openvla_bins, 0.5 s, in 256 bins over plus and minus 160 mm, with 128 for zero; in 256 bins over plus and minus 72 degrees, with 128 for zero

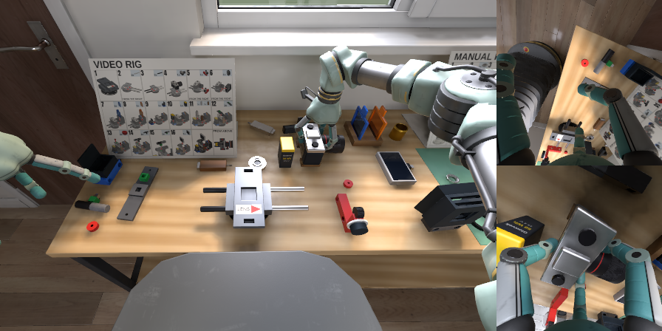R 214 -83 725, 0 65 76, 100 0 0, 63, tips 0 -44 146, 32 20 146, -31 20 145. L -404 57 444, 0 65 76, -78 -48 41, 120, tips 0 6 145, 86 -49 137, -86 -49 138. Base. Head -1 49. Camera 566, 0 -65 -76

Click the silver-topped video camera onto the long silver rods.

128 107 104 128 128 128 87 128 128 128 130 128 129 126 128 128 128 128 128 128 128 128 215 128 128 128 128 128 128 128 128 128 128 128 128 128 128
